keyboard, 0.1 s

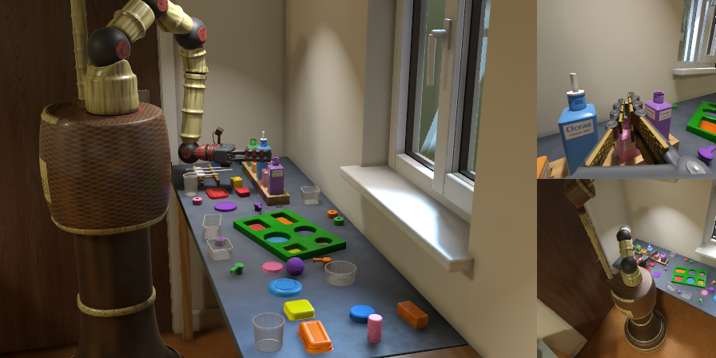R -12 712 2398, 98 -2 -19, -19 -3 -98, 6. Camera 1633, 0 32 95, 100 0 0

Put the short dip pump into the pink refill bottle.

> z14
